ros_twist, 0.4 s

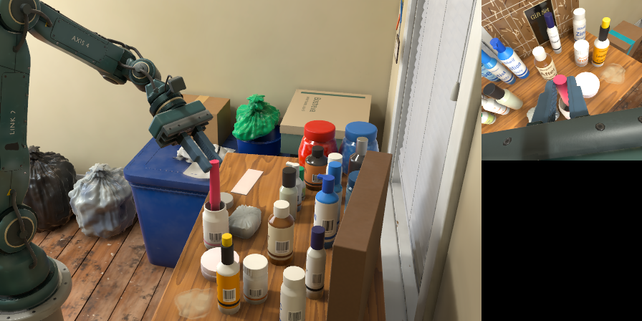R 351 -119 182, 16 -80 -57, -98 -21 3, 16. Camera -82 -863 656, 49 73 -48, 83 -56 -1

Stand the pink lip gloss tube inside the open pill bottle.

twist: {linear: {x: -0.001, y: 0.001, z: -0.105}, angular: {x: 0.00, y: 0.00, z: 0.00}}
gripper: {position: 0.000}
